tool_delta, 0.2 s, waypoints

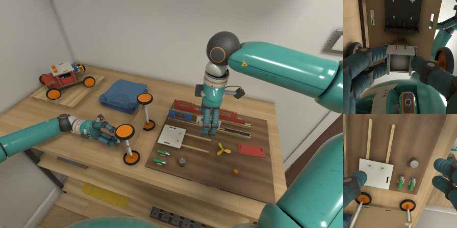R 118 409 384, -1 100 1, -2 1 -100, 80, tips 0 -49 145, 12 48 147, -12 48 147. L -187 541 420, 96 -3 -28, -2 -100 1, 25, tips 0 21 145, 12 -21 146, -12 -21 146. Base. Camera 621, 2 71 71, 100 -3 0

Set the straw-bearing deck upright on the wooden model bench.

R500499500500500500499t500500500m500500500 L501545502499500499486t500476490i500519493m500521492 B500499500
